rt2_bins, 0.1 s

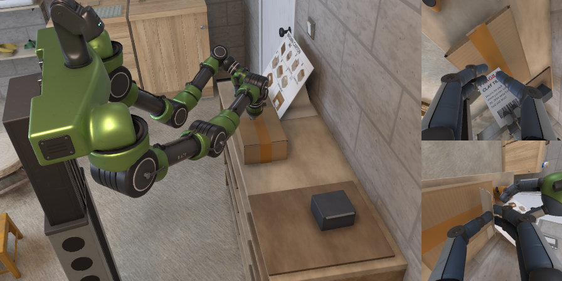R 616 376 215, 15 78 -61, 11 60 79, 0, tips 0 -6 144, 12 7 146, -12 7 147. L 647 467 191, 22 -26 -94, 62 -71 34, 14, tips 0 16 145, 12 -15 146, -12 -15 146. Base. Camera 112 -995 1193, 18 77 -61, 95 -29 -8

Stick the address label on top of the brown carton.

0 127 124 121 128 128 128 253 128 126 128 128 129 128 128 129 128 128 128 128 128 128 128 227 128 128 128 128 128 128 128 128 128 128 128 128
